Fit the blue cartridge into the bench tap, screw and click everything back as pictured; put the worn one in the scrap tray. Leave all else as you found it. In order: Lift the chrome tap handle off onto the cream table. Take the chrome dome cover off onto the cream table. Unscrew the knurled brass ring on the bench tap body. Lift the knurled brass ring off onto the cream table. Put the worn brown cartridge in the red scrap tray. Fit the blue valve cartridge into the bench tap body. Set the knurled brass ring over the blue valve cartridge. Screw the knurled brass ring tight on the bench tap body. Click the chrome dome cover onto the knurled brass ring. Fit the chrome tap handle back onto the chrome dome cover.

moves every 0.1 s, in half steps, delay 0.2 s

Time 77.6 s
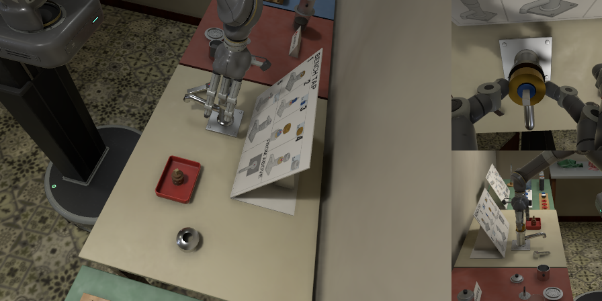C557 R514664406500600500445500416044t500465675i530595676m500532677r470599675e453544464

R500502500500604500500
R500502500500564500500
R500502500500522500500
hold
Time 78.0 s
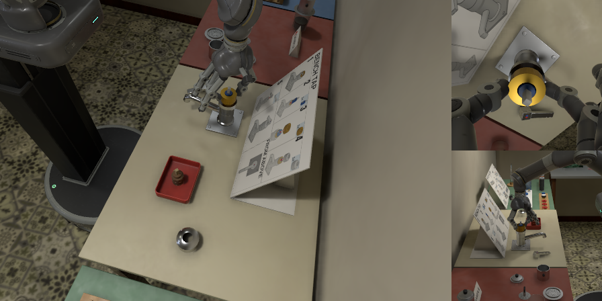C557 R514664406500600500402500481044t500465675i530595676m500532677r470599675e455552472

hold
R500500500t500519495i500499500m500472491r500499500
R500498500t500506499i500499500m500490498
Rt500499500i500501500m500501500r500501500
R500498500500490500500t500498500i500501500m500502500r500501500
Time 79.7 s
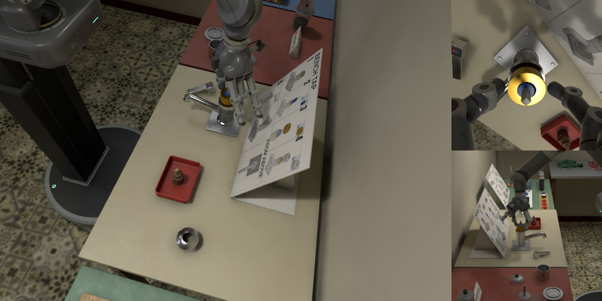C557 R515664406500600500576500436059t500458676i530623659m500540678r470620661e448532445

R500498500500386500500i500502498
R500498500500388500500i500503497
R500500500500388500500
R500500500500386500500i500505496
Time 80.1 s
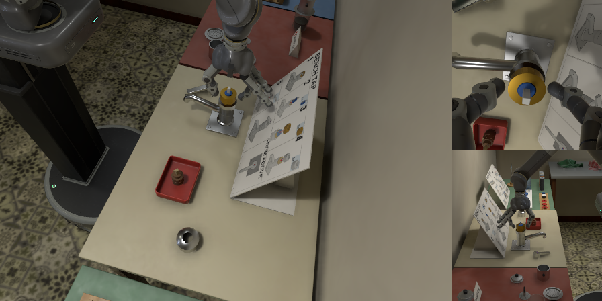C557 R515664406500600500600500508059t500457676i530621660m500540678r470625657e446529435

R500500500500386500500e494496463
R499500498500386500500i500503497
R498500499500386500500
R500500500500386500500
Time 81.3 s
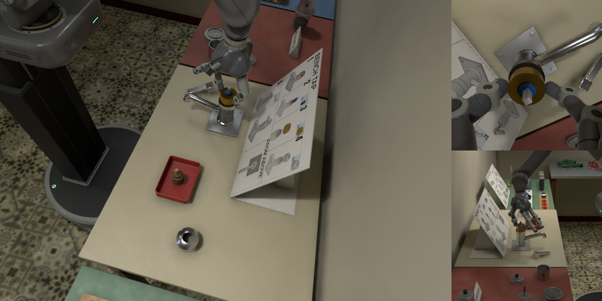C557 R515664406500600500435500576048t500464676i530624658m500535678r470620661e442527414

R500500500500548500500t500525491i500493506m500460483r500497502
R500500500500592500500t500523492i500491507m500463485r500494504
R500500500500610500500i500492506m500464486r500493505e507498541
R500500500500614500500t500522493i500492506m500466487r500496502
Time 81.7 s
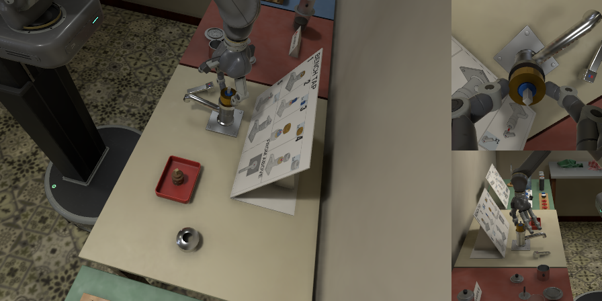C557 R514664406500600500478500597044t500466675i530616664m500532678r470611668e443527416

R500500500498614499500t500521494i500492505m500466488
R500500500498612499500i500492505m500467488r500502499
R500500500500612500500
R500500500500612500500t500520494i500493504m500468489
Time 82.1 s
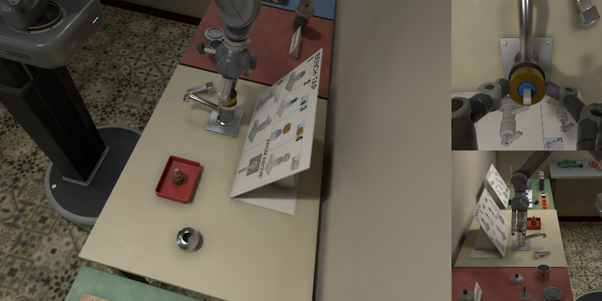C557 R514664406500600500552500586044t500466675i530607670m500533678r470604673e444527425

R500500500500612500500r500502499e510506545
R500500500500612500500i500495503
R500500500500612500500i500496502
R500500500500612500500
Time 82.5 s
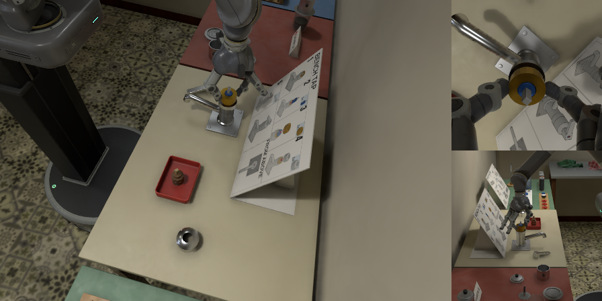C557 R514664406500600500600500504044t500466675i530600674m500532678r470608671e446529434

R500500500500612500500
R500500500500612500500e510518551
R500500500500612500500i500498500
R500500500500612500500
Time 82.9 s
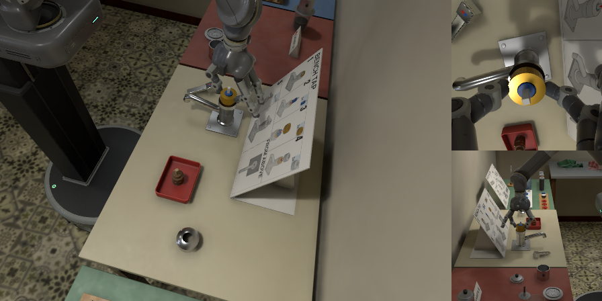C557 R514664406500600500567500426044t500466675i530598675m500532678r470608670e448532444

R500500500500612500500i500498501
R500502500499612502500
R500502500499612502500
R500500500500612500500e512538553
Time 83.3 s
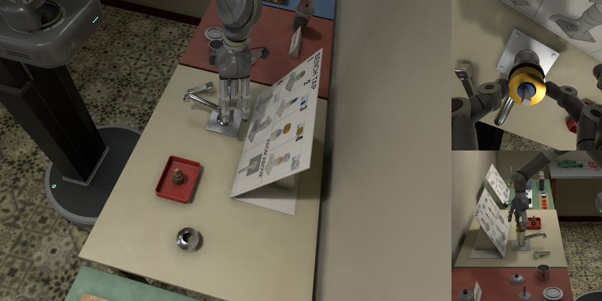C557 R514664406500600500496500400044t500466675i530596676m500533678r470608670e451537455

R500502500500612500500
R500502500500610500500
R500502500500610500500
R500502500500604500500
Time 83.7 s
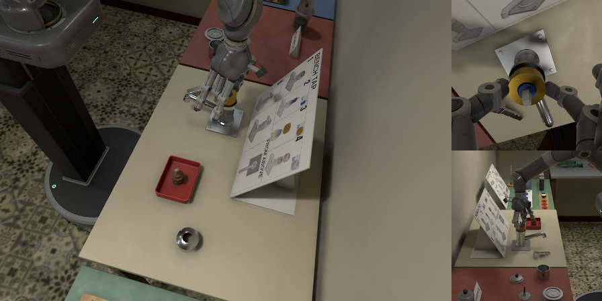C557 R514664406500600500415500447044t500466675i530595676m500533678r470608670e453546466

R500500500500564500500
R500500500500520500500
R500502500500502500500
hold
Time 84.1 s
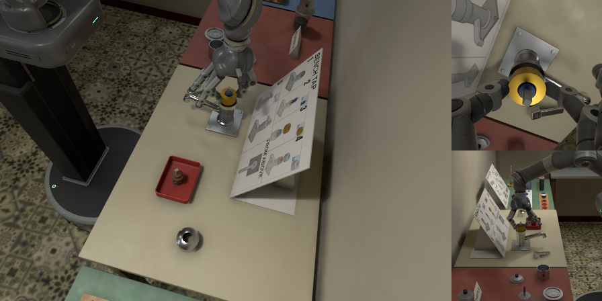C557 R514664406500600500401500485044t500466675i530595676m500533678r470608670e455552472

R500500500t500515496i500499500m500476493
Rt500505499i500499500m500492498
R500498500t500499500i500501500m500501500
Rt500498500i500501500m500502500
R498500499500492500500t500497500m500502500
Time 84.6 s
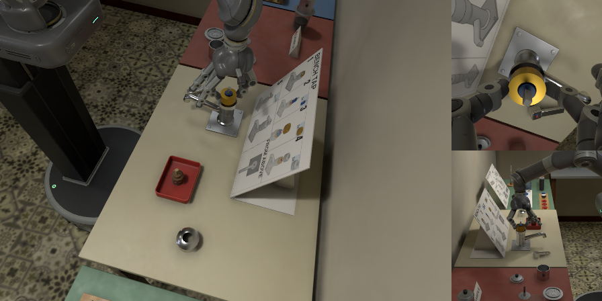C557 R515664406500600500401500484046t500465676i530595676m500534678r470608670e455552472

R498500499500450500500t500496500m500503500
R500500500500406500500t500494500i500514492m500505500r500508494
R501498498500388500500i500521487m500504500r500512491e489456457
R501498498500386500500t500497500i500520487r500513490
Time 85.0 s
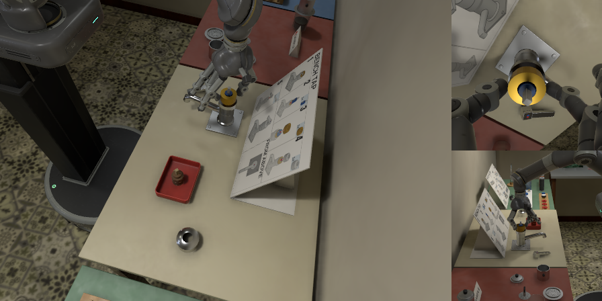C557 R514664406500600500420500439056t500460676i530603673m500539678r470611668e454547467

R500500500500386500500i500515489r500509492
R500500500500386500500i500510492r500506495
R498498499500386500500r500504496
R498498499500386500500i500504497
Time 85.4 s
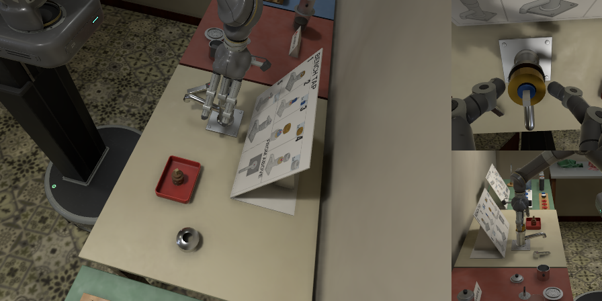C557 R515664406500600500486500401059t500458676i530621660m500540678r470620661e451538456

R500498500502386501500r500504496e490476454
R500500500502386501500r500505496
R500500500500386500500
R500498500500386500500r500503497
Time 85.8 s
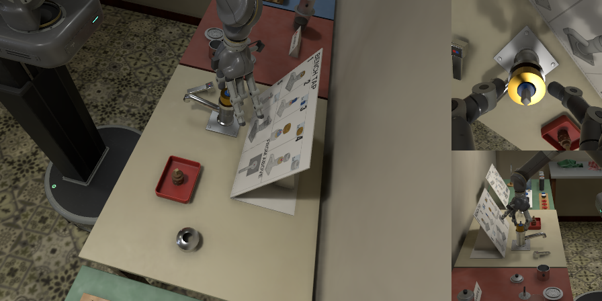C557 R514664406500600500569500427059t500458676i530625657m500540678r470622659e449532445

R500498500500386500500
R500500500500386500500
R498500499500386500500
R498500499500386500500e494494463
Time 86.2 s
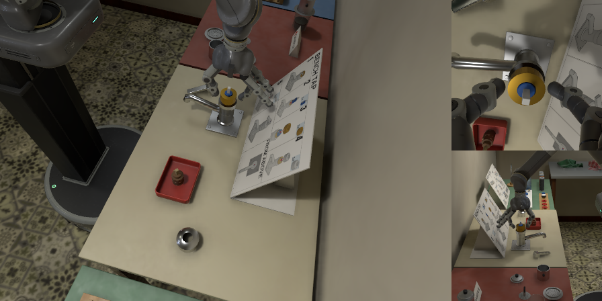C557 R515664406500600500600500508059t500458676i530625657m500540678r470625657e446529435

R500500500500388500500
R500500500500388500500
R501500498500386500500
R501500498500386500500
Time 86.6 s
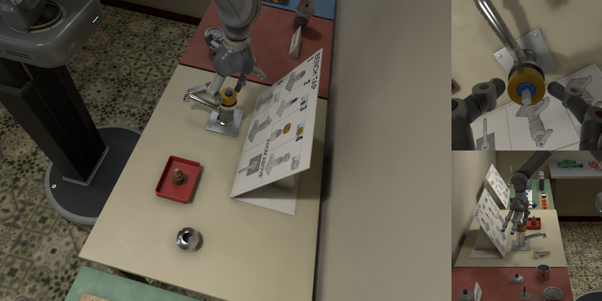C557 R514664406500600500547500588059t500458676i530625657m500540678r470625657e445527426

R500500500499386502500
R500500500499388502500t500504500m500496500e494502469
R500500500500398500500t500507500m500494500
R500500500502416501500t500506499i500499501m500490498r500497502
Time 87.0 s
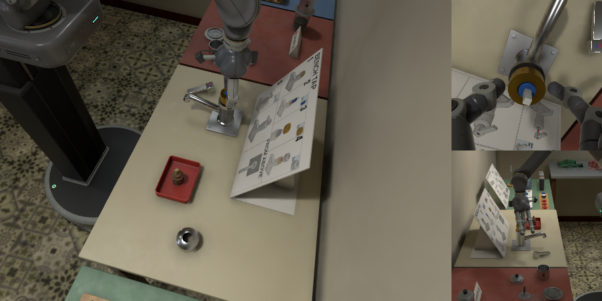C557 R514664406500600499462500592056t500459676i530625657m500538678r470625657e443527417

R500500500500452500500t500502500i500500499m500498500r500500501
R500500500500486500500m500499500
Rt500510498i500499501m500484496r500498502
R500500500500510500500t500521495i500497502m500469490r500494505
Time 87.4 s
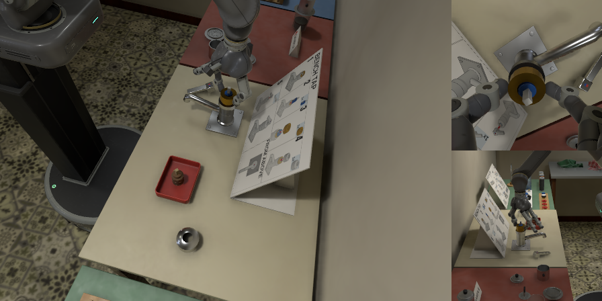C557 R514664406500600500435500576049t500462675i530622660m500535678r470624657e442527413

R501500498500550500500t500527491i500494504m500461484r500492506
R501500498500592500500i500492506m500462485r500492506
R500500500500610500500t500526492i500492506m500461485r500492506
R498500499500612500500t500525492i500492505r500492505e506498543
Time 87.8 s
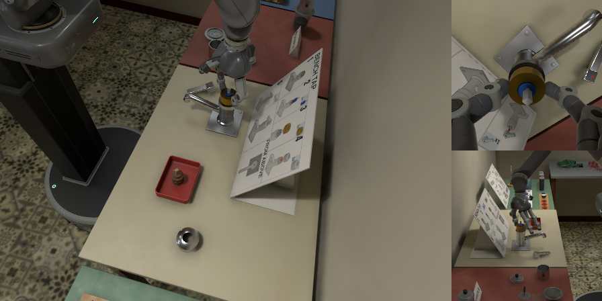C557 R515664406500600500468500595044t500466675i530615664m500533677r470616663e443527416

R498500499500612500500t500524492i500492505m500462485r500492505
R499500502500612500500i500492505m500462486r500492505
R500500500500612500500i500492505m500463486r500492504
R500500500500612500500t500523493i500492504r500492504
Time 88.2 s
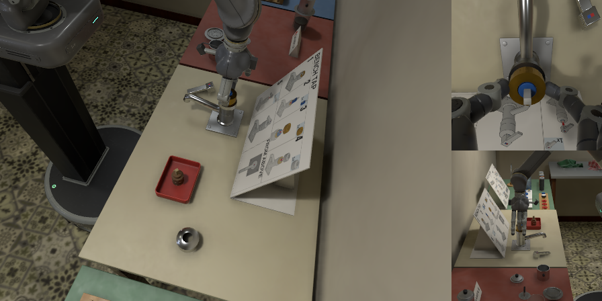C557 R514664406500600500552500585044t500466675i530606671m500533677r470607670e445528425

R499500502498612499500r500493504
R499500502498612501500i500496502e509510548
R500500500500612500500i500496502r500496503
R500502500500612500500r500496502
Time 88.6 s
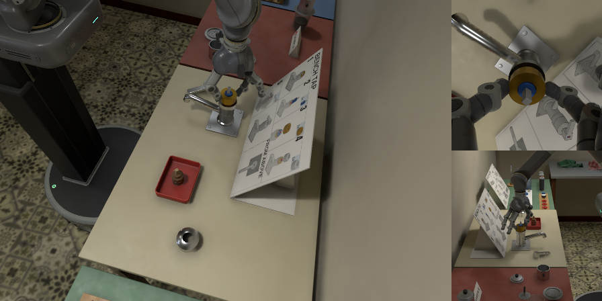C557 R514664406500600500600500504044t500465675i530598675m500533677r470598675e446529434

R500502500500612500500m500464487e513516548
R500502500500612500500
R500502500500612500500
R500502500500612500500
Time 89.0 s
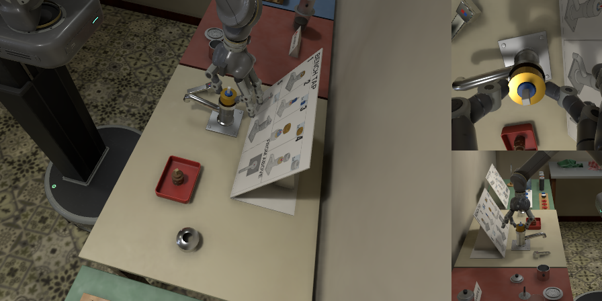C557 R514664406500600500575500433044t500465675i530595676m500533677r470595676e449532444

R500502500500612500500
R500502500500612500500e514532554
R500502500500612500500
R500502500499612502500
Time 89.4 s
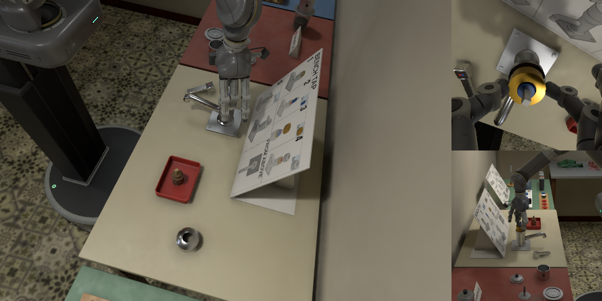C557 R514664406500600500497500400044t500465675i530595676m500533677r470594676e451537455

R500502500500612500500
R501502498500612500500
R500502500500612500500
R500502500500604500500e512550545
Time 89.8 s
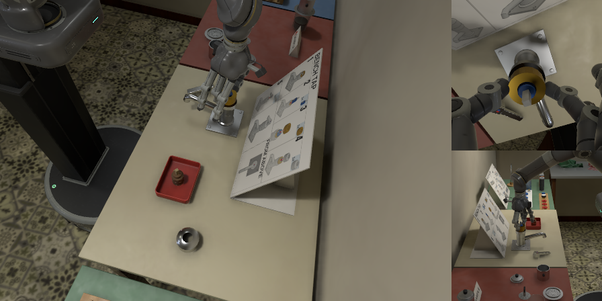C557 R514664406500600500421500439044t500465675i530595676m500533677r470594676e453546466

R500502500500562500500
R501502498500520500500
hold
hold
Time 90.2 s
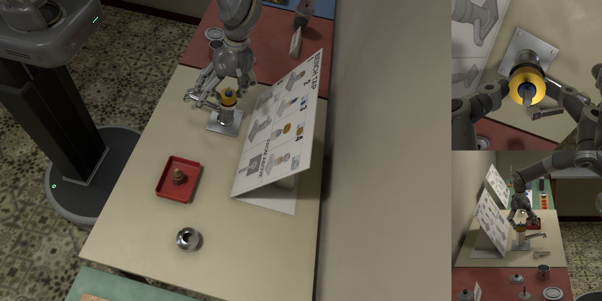C557 R514664406500600500401500485044t500465675i530595676m500533677r470594676e455553472

R500500500t500517495m500473491
Rt500506499m500490498
Rt500499500m500501500
R500500500500492500500t500498500m500502500
R498500499500450500500t500497500m500502500
R498500499500406500500t500496500m500503500
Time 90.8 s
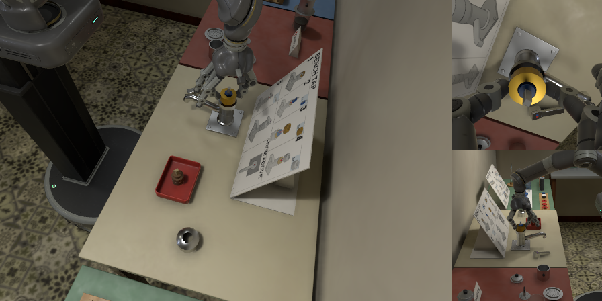C557 R515664406500600500402500482048t500464675i530595676m500535678r470594676e455552472

R499500498500388500500t500495500i500515492m500504500r500514492
R501500498500384500500i500519489r500520489
R502498501500384500500i500519489r500520488
R500498500500386500500i500515489r500517488e489466453
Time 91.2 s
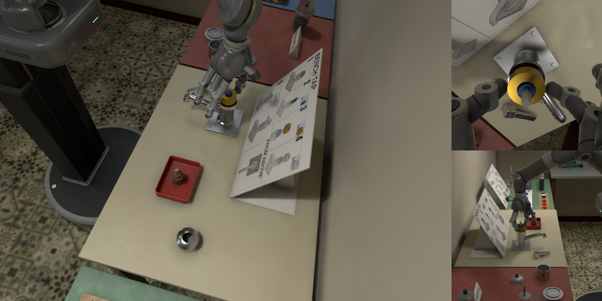C557 R514665406500600500445500417056t500459675i530606671m500539678r470606670e452542462

R500498500502386501500i500511491r500511491
R499500502502386501500i500508493r500507494
R500498500500386500500r500504497
R498498499500386500500
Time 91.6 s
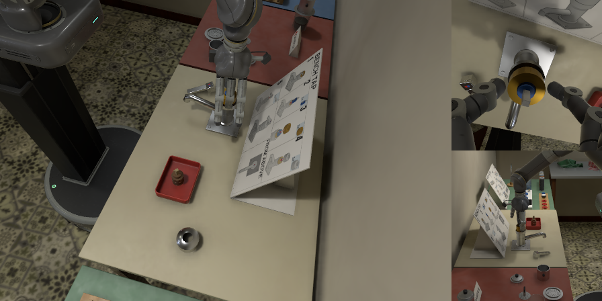C557 R515664406500600500531500405058t500458675i530622659m500539678r470622658e450535451

R498500499500386500500
R501500498500386500500e493486459
R500500500500386500500
R500500500500388500500
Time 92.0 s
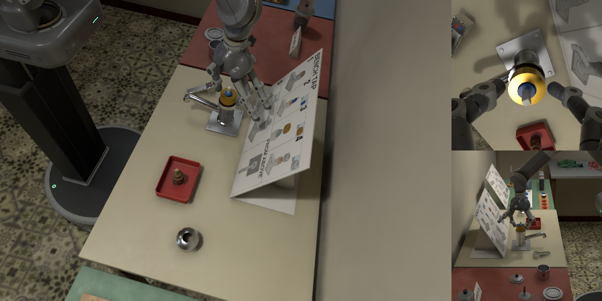C557 R514664406500600500589500454058t500458675i530624657m500539678r470625657e448530440

R500500500502388501500
R500498500500386500500
R500500500500386500500
R500500500500386500500e493496465
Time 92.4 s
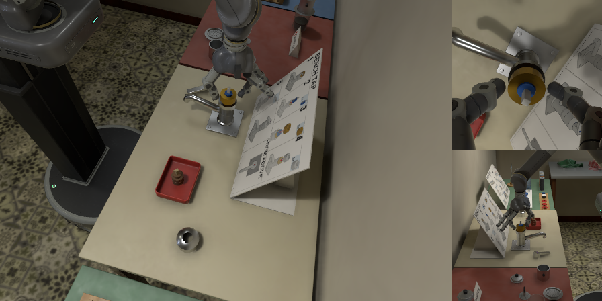C557 R514664406500600500592500540058t500458675i530624657m500540678r470625657e446528430

R501500498500386500500
R498500499500386500500
R498500499500386500500
R500500500500388500500t500503501m500497501
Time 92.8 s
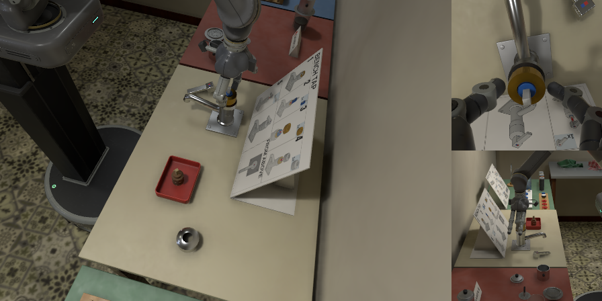C557 R515664406500600500526500597058t500458675i530624657m500540678r470625657e444527421

R502500501500398500500t500506501m500494501
R500500500500416500500t500506499i500498502m500490498r500499501
R500500500500452500500t500503500i500501500m500497500r500500499
hold
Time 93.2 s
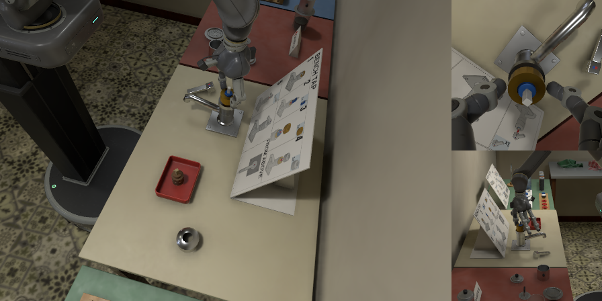C557 R514664406500600500441500580049t500462676i530624657m500535678r470624657e442527413

Rt500510498i500498502m500485497r500499501
R500500500500508500500t500520495i500494505m500469490r500498502
R500500500500548500500t500527491i500492507m500459483r500495504e506500523
R500500500500592500500t500525491i500492507m500462484r500491507
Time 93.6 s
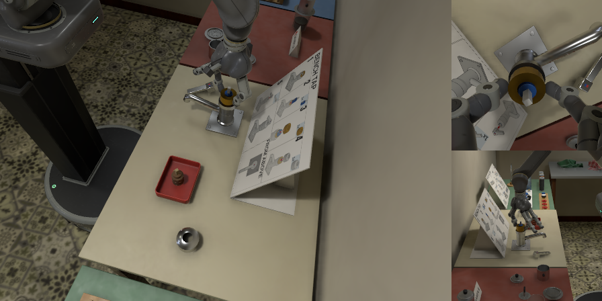C557 R514664406500600500436500577046t500464676i530623659m500533678r470621661e442528413

R500500500500612500500t500525492i500492506m500462485r500491507
R500500500500614500500t500523493i500492506m500464487r500492506
R500500500500612500500m500465487
R500500500500612500500t500522493i500499501e509502542
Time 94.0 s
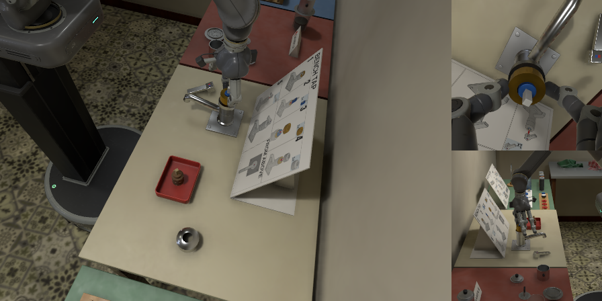C557 R514664406500600500500500600044t500465675i530611668m500533678r470613667e444527421

R500500500500612500500m500466488
R500500500500612500500
R500500500500612500500t500522494i500499500m500467488
R500500500500612500500t500521494
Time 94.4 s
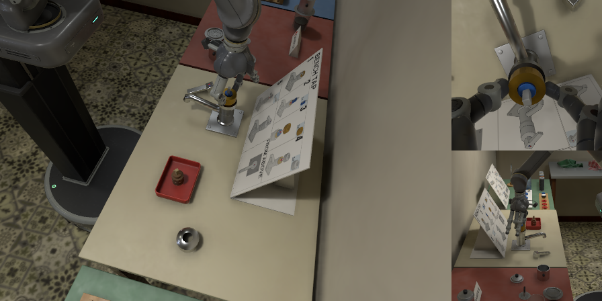C557 R514664406500600500577500564044t500465675i530608670m500533678r470608670e446528429

R500500500500612500500i500498501e509512548
R500500500500612500500i500495503
R500500500500612500500i500494503
R500500500500612500500
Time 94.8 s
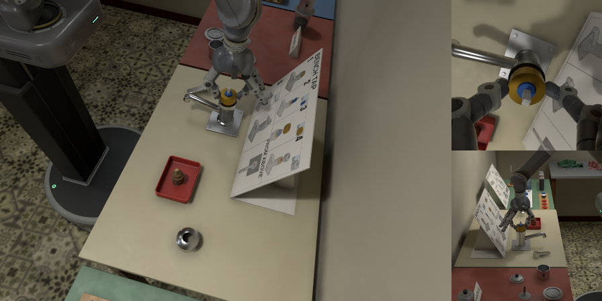C557 R514664406500600500596500471044t500465675i530606671m500533678r470608670e448531439

R500500500500612500500i500496502
R500500500500612500500i500496502
R500500500499612502500e512528553
R500502500499612502500
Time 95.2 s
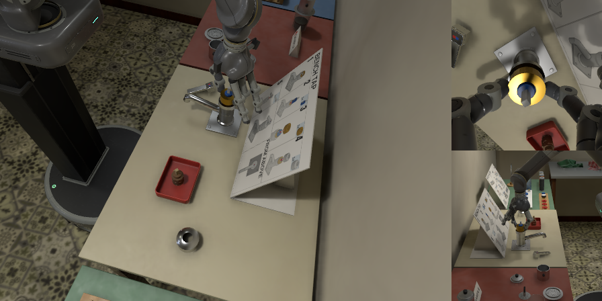C557 R514665406500600500549500413044t500465675i530600674m500533678r470608670e450534449

R500502500500612500500i500497501
R500500500500612500500
R500502500500612500500
R500502500498612499500e511546555
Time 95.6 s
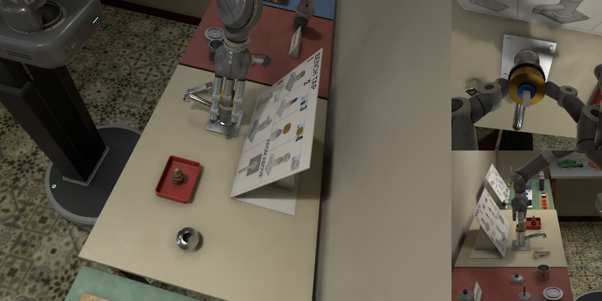C557 R514665406500600501464500407044t500465675i530596676m500533678r470608670e452541460

R500502500500612500500
R500502500500604500500
R500502500500562500500
R500500500500520500500
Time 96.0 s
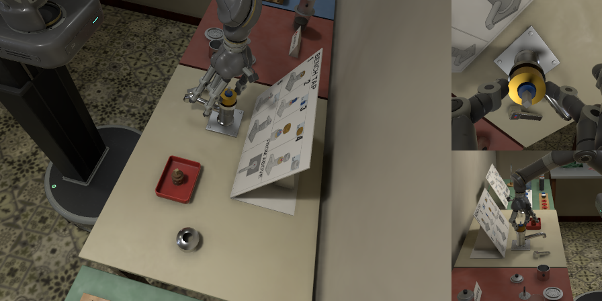C557 R514665406500600500403500476044t500465675i530595676m500533678r470608670e455551471

hold
hold
Rt500516496m500475492
Rt500505499m500491498
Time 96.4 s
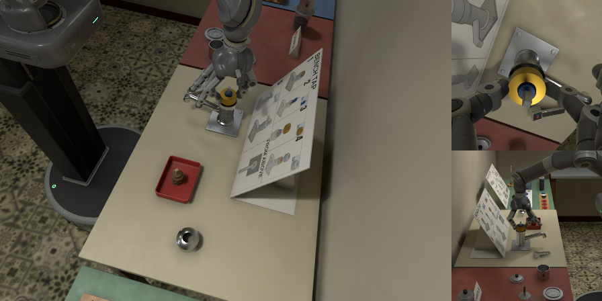C557 R514665406500600500401500484045t500465675i530595676m500533678r470608670e455552472

R500498500t500499500m500501500
R500498500500492500500t500498500m500502500
R500500500500450500500t500497500m500503500
R498500499500406500500t500496500m500503500
R499498498500388500500t500495500i500514492m500505500r500508494
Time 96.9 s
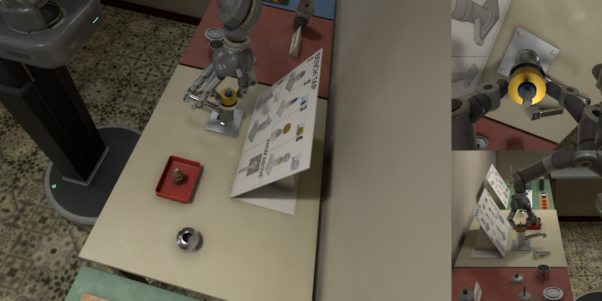C557 R514665406500600500405500468050t500463676i530595676m500536678r470608670e454550470

R501498498500384500500i500520489m500503500r500511491e490460455
R500500500500384500500i500520488m500502500r500509493
R499500502500386500500i500515489
R500498500500386500500i500510492r500504497
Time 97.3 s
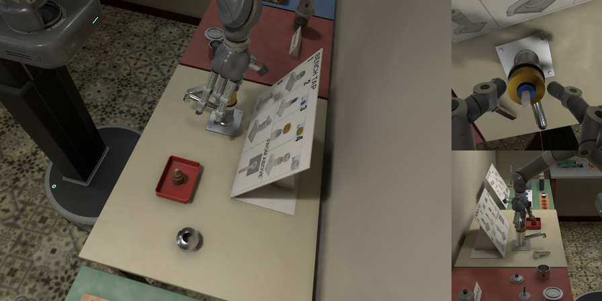C557 R514665406500600500476500403058t500458676i530615665m500540678r470614666e452541460

R501498498500386500500i500507494r500505496
R500500500500386500500r500505496
R500500500500386500500i500502498r500505496
R498500499502386501500r500505496e492482456
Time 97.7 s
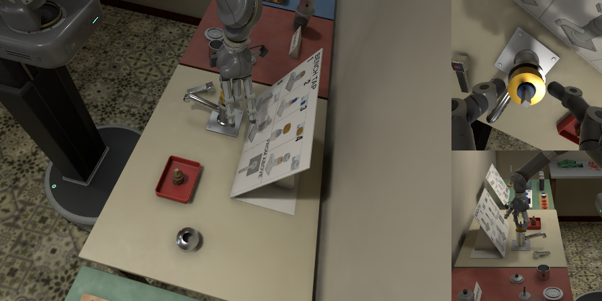C557 R515665406500600500551500414058t500458676i530623658m500540678r470617664e449534448

R498498499502386501500r500505496
R500500500500386500500r500505496
R501500498500388500500
R500500500500386500500
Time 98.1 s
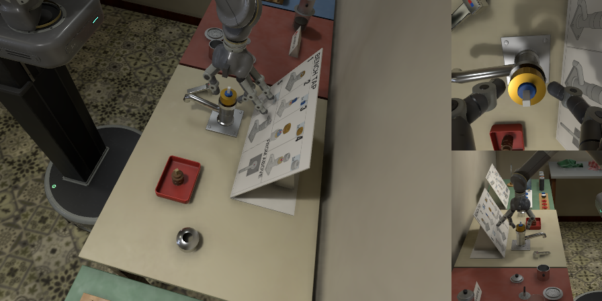C557 R514665406500600500599500486058t500458676i530624657m500540678r470623659e447530437

R500498500500386500500r500502498
R498500499500388500500
R500500500500386500500e493496465
R500500500500386500500
